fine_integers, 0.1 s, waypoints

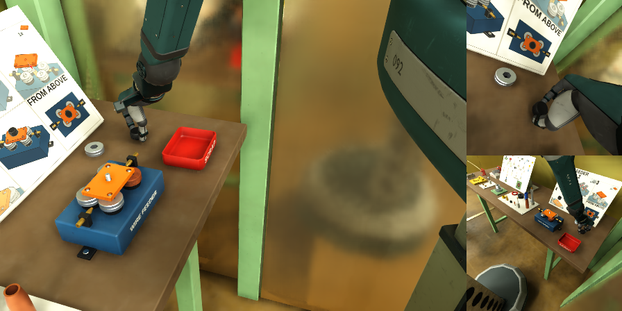R 415 -567 18, 2 -2 -100, 51 -86 3, 15, tips 14 25 124, 16 65 125, 7 44 63. Base. Camera 294 201 523, -10 -79 -61, -99 13 0
41473,-56695,1758,30051,8197,162,1470,1418,2518,12406,1588,6530,12493,654,4447,6338,0,0,0

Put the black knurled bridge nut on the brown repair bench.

41301,-56674,1433,29990,8213,199,1807,1416,2194,12406,1587,6860,12503,651,4449,6328,15,0,-2
